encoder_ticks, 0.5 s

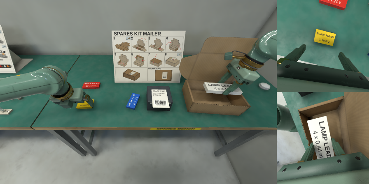R joints 95 60 -84 77 132 -104 -36, 554 -394 926, 1 22 -97, 100 -9 -1, 54. L joints 90 60 -92 116 94 -90 89, 498 281 864, 25 2 -97, 7 -100 0, 110. Torso joints 265. Base. Head 0 47. Camera 176 1 1299, 68 0 -73, 0 -100 0
3131,2729,1090,2921,3552,862,1641,54,3077,2732,996,3367,3112,1027,3066,110,265,0,0,2048,2049,2582

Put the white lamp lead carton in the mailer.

3000,2730,1107,2877,3464,998,1513,44,3077,2732,996,3366,3112,1027,3066,110,265,0,0,2048,2049,2583
